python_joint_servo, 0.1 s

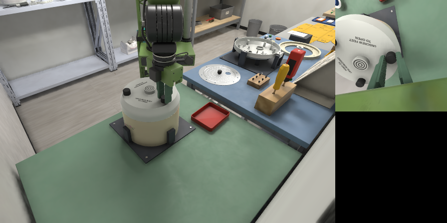R joints 0 31 102 0 46 -128, 826 4 182, 0 0 -100, 78 62 0, 25. Torso joints 568. Base. Camera 1347 -14 585, -75 4 -66, 5 100 0
arm.servo_j([-0.006, 0.550, 1.781, -0.001, 0.809, -2.238])
arm.gripper.move(0.025)
torso.move(0.568)
base.move(0.000, 0.000, 0.000)

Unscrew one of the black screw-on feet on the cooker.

arm.servo_j([-0.005, 0.550, 1.781, 0.000, 0.809, -2.596])
arm.gripper.move(0.015)
